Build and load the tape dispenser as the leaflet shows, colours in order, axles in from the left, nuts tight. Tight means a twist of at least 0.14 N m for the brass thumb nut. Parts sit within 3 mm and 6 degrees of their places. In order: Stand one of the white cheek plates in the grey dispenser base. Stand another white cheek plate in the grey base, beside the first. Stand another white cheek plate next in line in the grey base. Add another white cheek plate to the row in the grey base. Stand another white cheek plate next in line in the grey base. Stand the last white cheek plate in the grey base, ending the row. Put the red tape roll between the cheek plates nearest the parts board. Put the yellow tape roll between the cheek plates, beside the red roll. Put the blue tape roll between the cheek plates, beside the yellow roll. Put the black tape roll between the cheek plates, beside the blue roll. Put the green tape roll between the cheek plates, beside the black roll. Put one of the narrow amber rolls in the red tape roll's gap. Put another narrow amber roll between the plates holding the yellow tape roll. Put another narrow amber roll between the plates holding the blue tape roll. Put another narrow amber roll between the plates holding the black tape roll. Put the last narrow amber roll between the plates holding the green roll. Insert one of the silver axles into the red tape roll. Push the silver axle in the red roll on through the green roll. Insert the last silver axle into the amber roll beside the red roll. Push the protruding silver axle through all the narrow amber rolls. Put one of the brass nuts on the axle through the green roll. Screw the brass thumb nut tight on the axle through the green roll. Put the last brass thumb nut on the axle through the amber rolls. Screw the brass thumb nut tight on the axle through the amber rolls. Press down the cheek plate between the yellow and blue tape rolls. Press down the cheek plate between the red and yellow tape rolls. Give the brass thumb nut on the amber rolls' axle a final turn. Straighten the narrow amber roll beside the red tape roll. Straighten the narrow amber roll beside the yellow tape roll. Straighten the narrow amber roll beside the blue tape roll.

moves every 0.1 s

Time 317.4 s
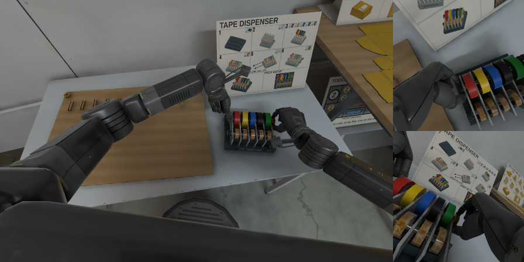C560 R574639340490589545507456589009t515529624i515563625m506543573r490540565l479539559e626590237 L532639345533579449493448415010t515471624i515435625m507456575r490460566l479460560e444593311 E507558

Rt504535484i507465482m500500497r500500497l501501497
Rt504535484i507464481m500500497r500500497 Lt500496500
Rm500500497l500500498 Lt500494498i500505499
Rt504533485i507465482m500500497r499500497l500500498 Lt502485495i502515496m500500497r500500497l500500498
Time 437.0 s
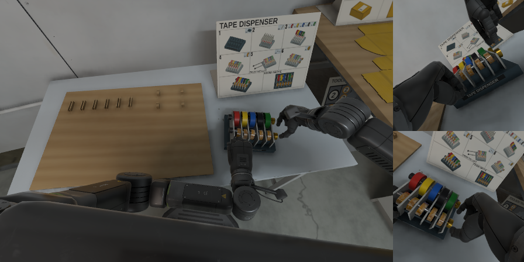C560 R574631327485599492508509599021t515521624i515572625m507543574r490540566l479539559e629583244 L539642316505577564494564423000t515462624i516446625m506457574r490460566l478461559e456624274 E507558

hold
L499501502i500497501
L499502501
L499503501i499495501
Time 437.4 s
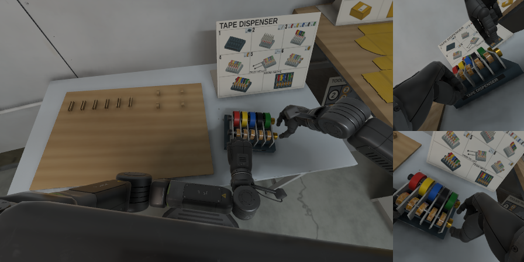C560 R574631327485599492508509599021t515521624i515572625m507543574r490540566l479539559e629583244 L539643316505577564494564423000t515462624i517448625m506457574r490460566l478461559e456624274 E507558

L499503500
L499503500i499493502
L499502501i499493502
Li499493502
hold
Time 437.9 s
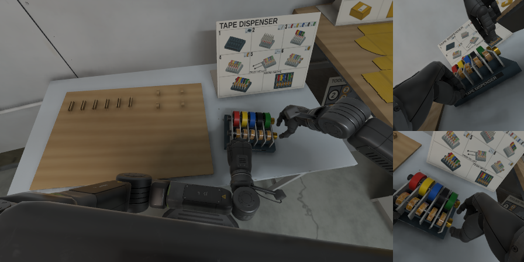C560 R574631327485599492508509599021t515521624i515572625m507543574r490540566l479539559e629583245 L539644316505577564494564424000t515462624i516446625m506457574r490460566l478461559e456624274 E507558

Li499493502
Li498492502
Rt500501500i500499500 L499500502
Rt500504500i500497500m500500499 L499499500i498492502
Rt500501500i500499500m500501500 L499498497i498492502
Rt500504500i500496500 L497495492499500500500
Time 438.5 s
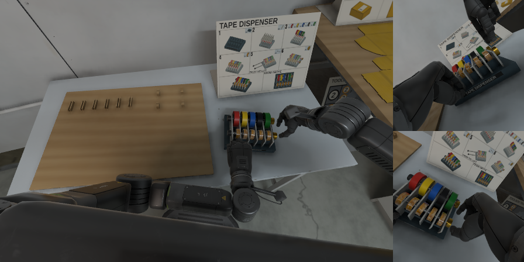C560 R574631327485599492508509599018t515524624i516571625m507544574r490540566l479539559e629583244 L539644315505577564494564423000t515462624i516442626m506457574r490460566l478461559e456624273 E507558

Rt499498500i499501500 L493491490497500499500i499494501
L481485494489501497500i500499500e482501503
L469480502480501495500i501505499e471500507
Rt500499500 L466478513473500493500i501506499e472498509
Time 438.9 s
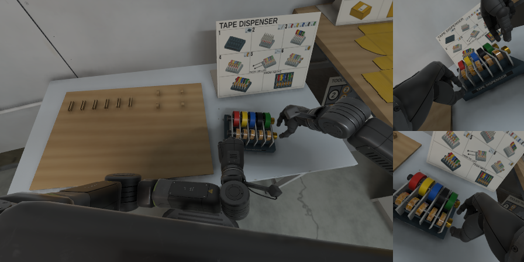C560 R574631327485599492508509599021t515522624i515571625m507544574r490540566l479539559e629583244 L531638313510588547496548412000t515462624i516441627m506457574r490460566l478461559e449624274 E507558

L472479521468500492500e481495511
L483482528467501492500i500502499
R500500500501500500500 L493485532467501492500
R500501497507500499500 L498489533466501492500e513489522
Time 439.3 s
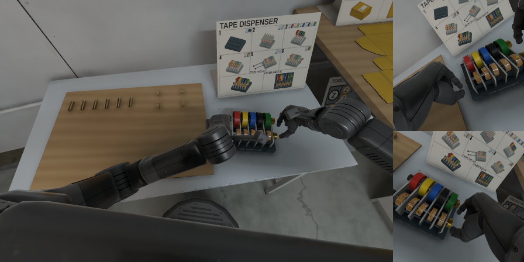C560 R574631326485599494508507599021t515522624i515572625m507544574r490540566l479539559e629583244 L525632323521598502498502400000t515462624i516444625m506457574r490460566l478461559e445622279 E507558

R500500493514500498500 L499489532467501491500e509481533
R499501489520500498500 L498490528471501492500e501477537
R498501487525500498500 L497492524475501493500e497475535
R498501486526500498500 L498494521478500494500e496476530
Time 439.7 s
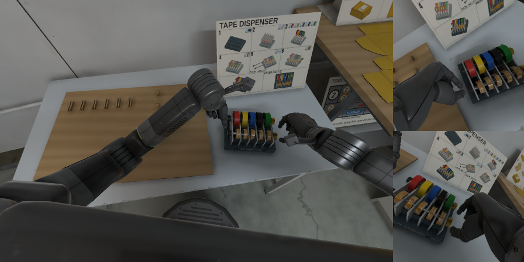C560 R574632323488596524508477597021t515522624i515572625m507544574r490540566l479539559e631581232 L525628333530588463495463407000t515462624i516444625m506457574r490460566l478461559e447613293 E507558

R497501488523500499500 L499494517482500495500e496479525
R498502490518500499500 L499495513486500496500e497482519
R498501494511500499500 L498497508492500498500e498489511
L498498503497500499500
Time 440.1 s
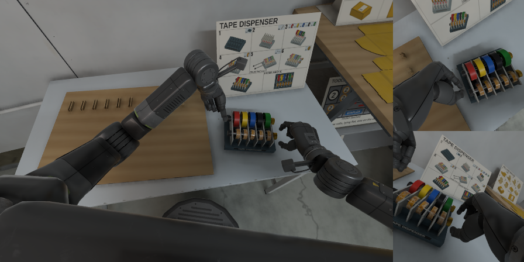C560 R574632321490589544507457590021t515522624i515572625m507544574r490540566l479539559e631582222 L525626337534579449493448415000t515462624i516444625m506457574r490460566l478461559e445606301 E507558

hold
hold
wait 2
R499501501 L500502499t500507500i499493500
R499502501 L501504498t500512500i499488500e496498502
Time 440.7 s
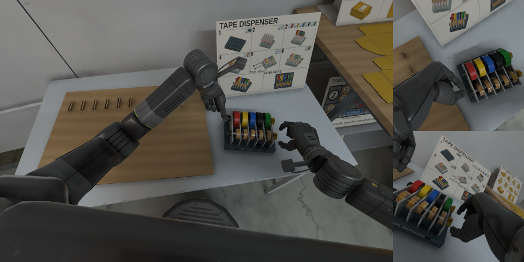C560 R574632321490589544507457590021t515522624i515572625m507544574r490540566l479539559e630583222 L525627337534579449493448415000t515464624i516443625m506457574r490460566l478461559e445606301 E507558

R499504502 L502507496t500514500i499486500e495498503
R499505503 L502509495e495499501
R498506504 L503511493e496500499
R498506503 L504511493e496500500
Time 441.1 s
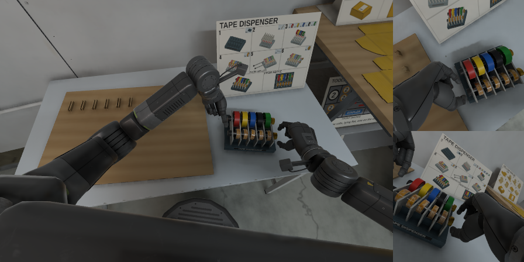C560 R574634322490589544507457590021t515522624i515572625m507544574r490540566l479539559e629585222 L527630335534579449493448415019t515477624i515430625m506457574r490460566l478461559e443605302 E507558

R498507503 L503511493e496500500
R498507503 L503510493e497500500
R498506504 L503509494
R499506503 L503509494
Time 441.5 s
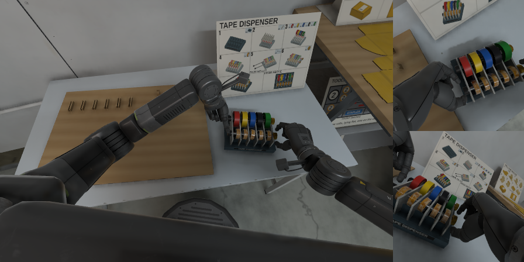C560 R573638323490589544507457590021t515522624i515572625m507544574r490540566l479539559e628588223 L528635332534579449493448415020t515478624i515429625m506457574r490460566l478461559e442606301 E507558

R499504503 L503508494
R498502502 L503508494
L502506495
L501504497
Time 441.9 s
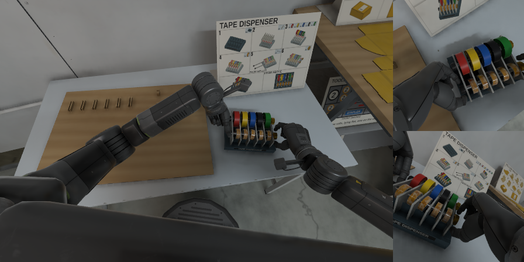C560 R573639324490589544507457590021t515522624i515572625m507544574r490540566l479539559e627589223 L530639330534579449493448415020t515478624i515429625m506457574r490460566l478461559e442607300 E507558

hold
hold
hold
R500500500t500505500i500495500 L500500498t500495500i500505500
R500501500500499500500t500511500i501489500 L500501497
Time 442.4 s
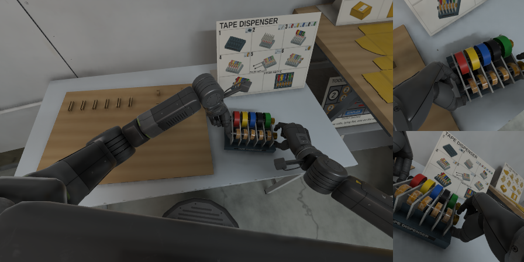C560 R573639324490589544507457590019t515523624i515571625m507544574r490540566l479539559e627589223 L530639330534579449493448415018t515477624i515430625m506457574r490460566l478461559e443608299 E507558

Rt501504499i501496499 Li500505500
Rt501515496i502486496m500499497r500501498l500500498 Lt500497500i500505500
Rt503527490i504474489r500500497 Lt500497500i500505500
Rt504534485i506467485m500500497l501500497 Lt500497500i500505500
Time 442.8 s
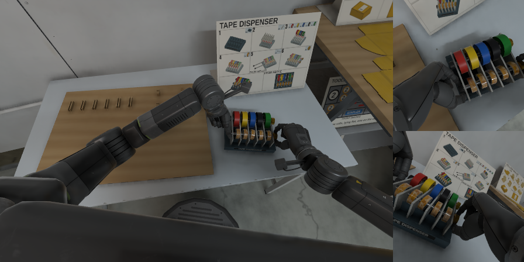C560 R573640324489589544507457590009t515530623i515564624m507543572r490540564l479539558e627589223 L530640329534579449493448415010t515472624i515436626m506457574r490460566l478461559e443608299 E507558

Rm500500497r500500497 Lt500496500i500501500
Rt504534485i506467485m500500497r500500497l501501497 Lt500494499i501508498
Rm500500497 L500499500t502480494i504522492m500500497r500499498l501500498
Rt504533485m500500497r500500497l500500498 Lt504469486i507534483r500500497
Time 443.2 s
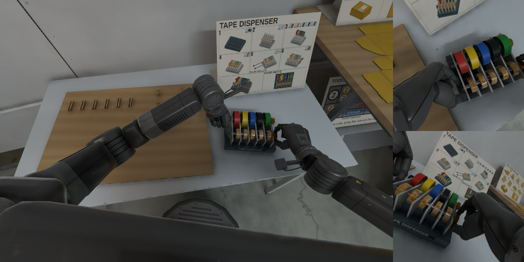C560 R573640324489589544507457590008t515531623i516564625m507544569r491540561l480540555e627589223 L530640329534579449493448415007t515470624i515438626m506457573r490460565l479461559e443608299 E507558

Ri506467484m500500497l500500498 Lt504465483i507535481m500500497r500500497l501499497
Rm500500497r499501497l500500498 Lt504464483i507536481m500500497r500500497
Lm500500497r500500497l500500498
Rm500501497l500501499 Lm500500497r500500497l500500498
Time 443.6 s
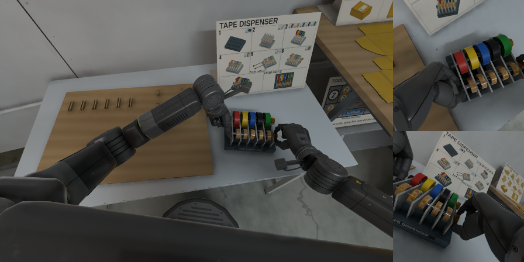C560 R573640324489589544507457590008t515531623i515564625m507544565r490541558l479540552e627589223 L530640329534579449493448415006t515469624i516439625m507456569r490460561l479460556e443608299 E507558

L499498499m500500497r500500497l500500498
Rr500501499l500501499
L499499499m500500497r500499497l500499498
hold
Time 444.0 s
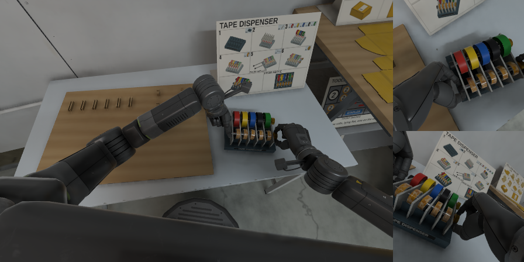C560 R573640324489589544507457590008t515531623i515564625m507545563r490542557l478541551e627589223 L530639329534579449493448415006t515469624i516439625m507456566r490459558l479459553e443608299 E507558

Rr500501499l500501499 Lm500500497l500499498
hold
R499498500499500500500 L500499499502500500500m500499498r499499499l500499499
R499498501496500500500 L500499499505500500500
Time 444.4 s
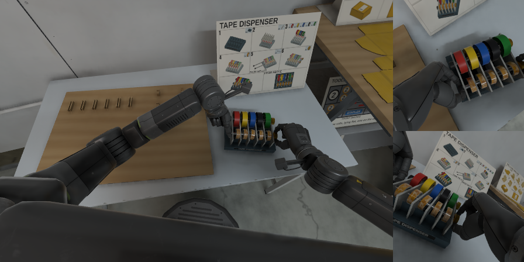C560 R573640324489590543507458590008t515531623i515564625m507545563r490542556l478542551e627589223 L531639329534580450493449414006t515468624i516439625m507456563r490458556l478458551e443608299 E507558

R499498502491500501500 L499498498509500499500
R499498502485501501500 L499498497515500499500r500498499
R499498502484500501500 L499498497516500499500
R499498501488500501500 L500498498512500499500t504468485i508538479
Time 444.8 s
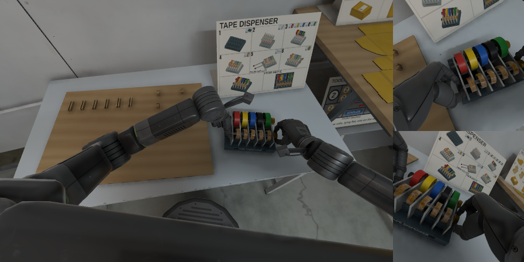C560 R573639325488596526508475597009t515530624i515564625m507545563r490542556l478542551e629586230 L530639329535587466493466406005t516466623i515437626m507455563r490457556l478458551e439610297 E507558

R500499500492500501500 L500499499507500499500
hold
R499499500
L499501499501500500500
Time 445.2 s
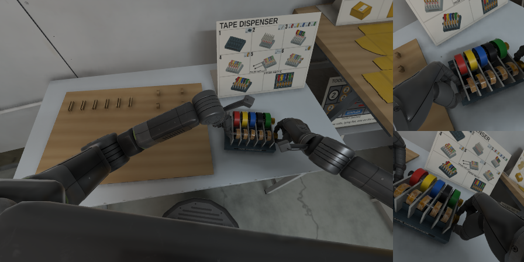C560 R573640325487597521508480598009t515530624i515564625m507545563r490542556l478542551e630585232 L531639329535588469493470405005t516467623i515437626m507455563r490457556l478458551e439610296 E507558

hold
hold
R499499501495500500500 L500500499505500500500
R499499502490500500500 L499500498510500499500
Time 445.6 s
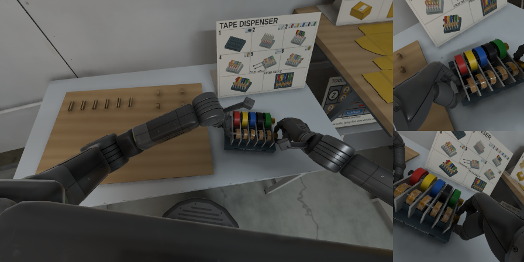C560 R573640325487598517508484598009t515530624i515564625m507545563r490542556l478542551e629585233 L531639329535590474492475403005t516466623i515438626m507455563r490457556l478458551e438611296 E507558

R499498502487500501500 L499500497512500499500t502469486i508539479
R499498502487500501500 L499502496511500499500
L499504496507500500500i507536481
R499499500497499500500 L499508496t502473488i505526486
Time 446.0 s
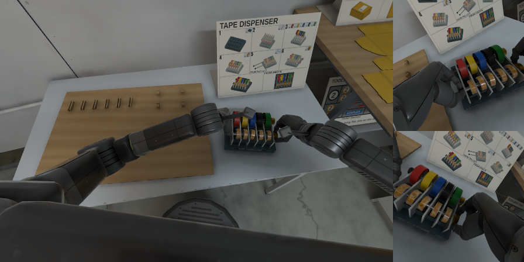C560 R573639325486599504508497600009t514530624i515564625m507545563r490542556l478542551e629584239 L531637329537592487492489401000t517464622i517445624m507455562r490457556l478458551e436612294 E507558

Lt501479491i504522489m500500501r500500501
Lt501484494i503517492m500500502r500501501l501501501
Rt504526490i505475490r500501500 L499508497t500488496i502514494r500501502
Rt501509498i501491498r500501500 L498505498t499496499i500506497m500501503r500502502l500501501
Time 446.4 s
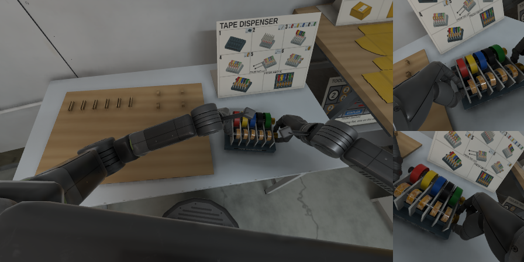C560 R574639325486599503508498600009t516530624i521564625m507545563r490543556l478542551e630584239 L531637329537592487492489401000t517463622i518444624m507455564r490458557l479459552e436612294 E507558

R498498501t500499500i499500500r500499500 L497502498t497511502i498489501m500501507r500501504l501501505
Rt499499500i495501500r500499500 L497502499t498521502i498478501m500500506r500502507l500501505
Rt500499500i499502500 L497502499t498523502i498476502m500500504
Rt500499499i498502499 Li499485500m499500502r500501505
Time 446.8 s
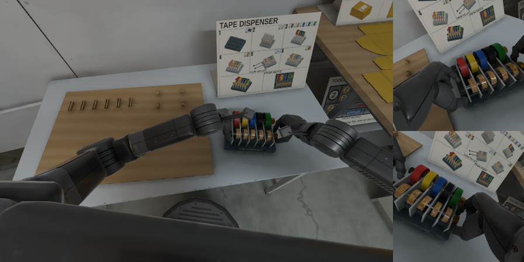C560 R573639325486599503507498600013t514528624i517567625m507545563r490542556l478542550e629584239 L530637329536592486492488401029t515483625i515422626m507456571r490460564l478460557e435612293 E507558

Rt500493499i498506499m500500502r500500501l500499501 L499498499t500505500i500495500m499500504r500500502l500500502
R500495500t501488500i499511500m500499506r500499502l501497503 L497495500r500500502e498496504
R501490499t501488501i500511501r500499506l500499504 L495489502i500501500m500500502
R502482499m499500506r500499504l500499503 L491481503501500501500
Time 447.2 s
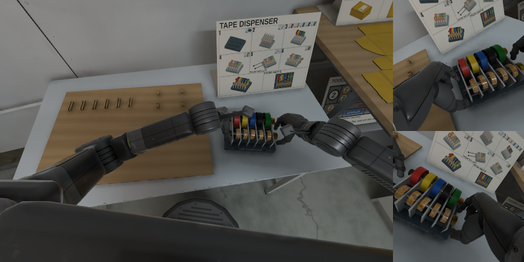C560 R574637325486599503507498600029t515516624i515578625m507544568r490541560l478540554e630583239 L529635329536592486492488401033t515486624i515420625m506456574r490460566l478460558e435611295 E507558

R502476499m499500506l501499505 L486473503501500502500l501501501
R501470500t500499500r500500502l501499504 L479465501502501505500
R500467500l501500504 L473460499503501509500
R499470501r500500502l500500502 L475466498503500509500
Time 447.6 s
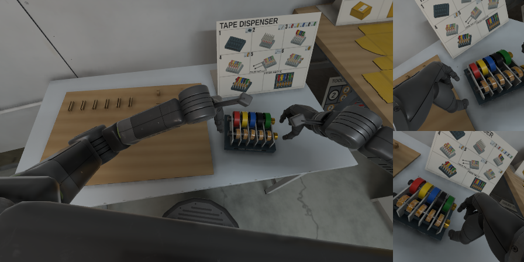C560 R575624325486599503507498600032t515514624i515579626m506544574r490541563l479539559e632578239 L520620329528595489493491401032t515486624i515421625m506456574r490460567l479461559e432606300 E507558

R498476501r500500502 L481476499503500507500
R499487501r500500502l500500501 L490488499
R499495500r500500502 L496495499500500502500e500494506
Le500496504
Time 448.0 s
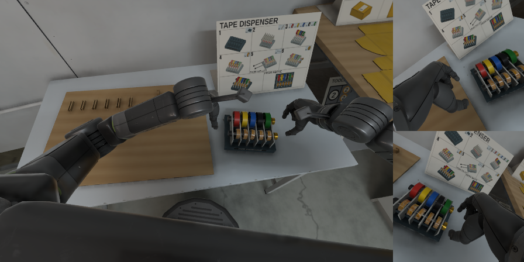C560 R574620325486599503507498600032t515514624i515579626m506544574r490541565l479539560e632576240 L516616329523597491493493401032t515486624i515421625m506456574r490460567l479461559e431602303 E507558

Rr500500501
R497499500t500502500i500498500 L498499500
R486499500502500500500t500506500i500494500l500500499 L488499501
R472499501504500501500t500502500i500498500l501500500e492515512 L475499502
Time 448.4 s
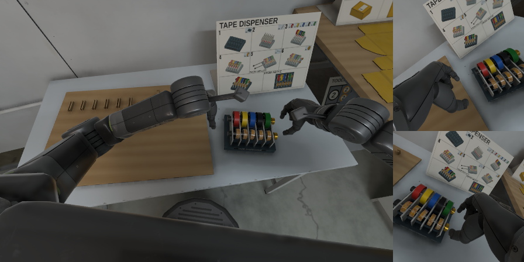C560 R571620325486599505507496600027t515518624i515576626m506544574r490541566l479539559e631578241 L513616329523597491493493401032t515486624i515421625m506456574r490460567l479461559e430602303 E507558

R450500502507500501500t500507499i500493499l500500499e481530524 L457500503
R434500503510500501500t500499500i500501500l500500501e469544532 L445500504
R432502502511501502500e461548531 L450500503
R441508501509501502500e461542523 L464499502
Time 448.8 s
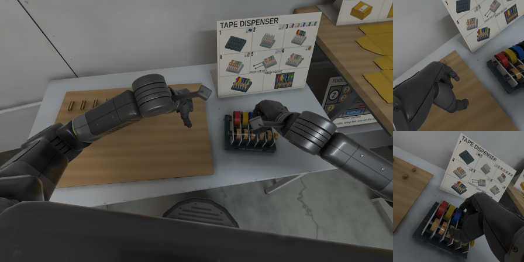C560 R546621327484597518508483598027t515518624i515576626m506544574r490541566l479539560e621593253 L494616331523597491493493401032t515486624i515421625m506456574r490460567l479461559e411599296 E507558

R463518501506500501500 L484499501
R483527500l500500499 L496499500
R497526500
R500518500
